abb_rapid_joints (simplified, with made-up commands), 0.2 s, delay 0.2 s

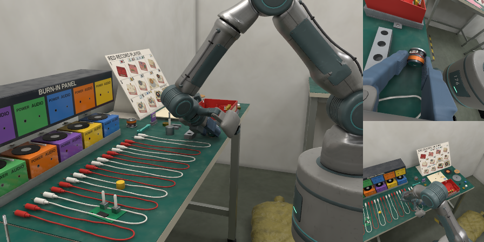R joints -14 35 110 -40 79 -35, 444 -58 26, -34 -73 -59, -93 35 11, 36. Torso joints 18. Base. Camera 272 995 382, 26 -92 -29, -96 -27 -1
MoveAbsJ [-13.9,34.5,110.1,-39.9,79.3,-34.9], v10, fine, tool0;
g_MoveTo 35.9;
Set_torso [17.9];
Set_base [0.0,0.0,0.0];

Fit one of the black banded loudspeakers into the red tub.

MoveAbsJ [-13.6,33.6,110.4,-38.8,78.6,-35.7], v30, fine, tool0;
g_MoveTo 46.9;
